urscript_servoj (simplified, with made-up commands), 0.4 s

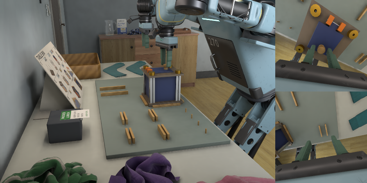R joints 133 69 -99 127 -80 93 -122, 390 -306 227, 0 0 -100, 1 -100 0, 60. L joints 132 15 -102 116 102 -77 113, 366 7 189, 0 0 -100, 27 -96 0, 35. Torso joints 421. Base. Camera 705 1114 449, -17 -93 -32, -98 19 -2
right: servoj([2.3261, 1.1971, -1.7242, 2.2162, -1.3929, 1.6164, -2.1336])
right: rq_move(115)
left: servoj([2.3005, 0.2566, -1.7776, 2.0163, 1.7741, -1.3385, 1.9750])
left: rq_move(173)
set_torso([0.421])
set_base([0.000, 0.000, 0.0000])

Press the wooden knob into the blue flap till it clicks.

left: servoj([2.3986, 0.3497, -1.6628, 2.0732, 1.9140, -1.4402, 1.9519])
set_base([0.000, 0.000, 0.0001])
